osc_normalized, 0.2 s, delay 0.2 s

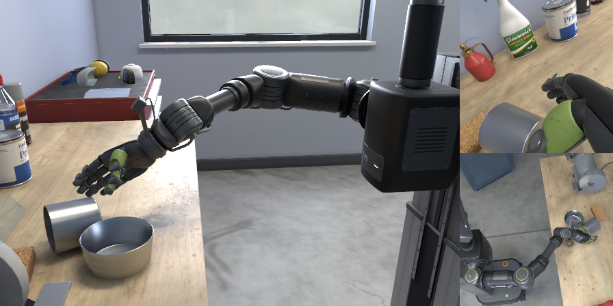R 705 61 95, 52 66 -55, 63 -73 -27, 83, tips 16 -13 108, 25 111 103, 7 113 108, -11 113 103, -32 106 85. Camera 520 796 435, -10 -93 -35, -99 11 0

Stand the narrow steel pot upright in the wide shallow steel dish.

[0.054, 0.065, -0.081, 0.000, 0.000, 0.000, -1.00, 0.000, 0.000, 0.000, 0.000, 0.000, 0.000, 0.000, 0.000, 0.000, 0.000, 0.000, 0.000, 0.000, 0.000, 0.000]
